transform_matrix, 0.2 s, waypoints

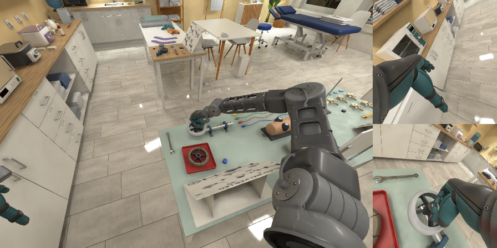R 456 -630 93, -1 1 -100, 99 -14 -1, 2, tips 18 34 106, 18 58 108, 7 44 71, -10 40 63. L 600 60 391, 0 0 -100, -100 0 0, 96, tips 15 12 123, 21 -106 124, 4 -106 125, -13 -107 122. Head -60 47. Camera 200 -69 767, 35 -59 -73, -86 -51 0
right matrix: 0.145 0.989 -0.011 0.456 0.989 -0.145 0.011 -0.630 0.010 -0.013 -1.000 0.093; gripper: 0.002; thumb: 0.018 0.034 0.106; index: 0.018 0.058 0.108; middle: 0.007 0.044 0.071; ring: -0.010 0.040 0.063
left matrix: 0.001 -1.000 -0.001 0.600 -1.000 -0.001 0.000 0.060 0.000 0.001 -1.000 0.391; gripper: 0.096; thumb: 0.015 0.012 0.123; index: 0.021 -0.106 0.124; middle: 0.004 -0.106 0.125; ring: -0.013 -0.107 0.122
head: -1.039 0.819

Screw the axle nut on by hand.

right matrix: 0.487 0.873 -0.010 0.454 0.873 -0.487 0.006 -0.631 0.000 -0.012 -1.000 0.094; gripper: 0.000; thumb: 0.019 0.041 0.103; index: 0.020 0.050 0.104; middle: 0.007 0.044 0.064; ring: -0.010 0.041 0.057
left matrix: 0.002 -1.000 -0.001 0.600 -1.000 -0.002 0.000 0.060 0.000 0.001 -1.000 0.391
head: -1.036 0.820
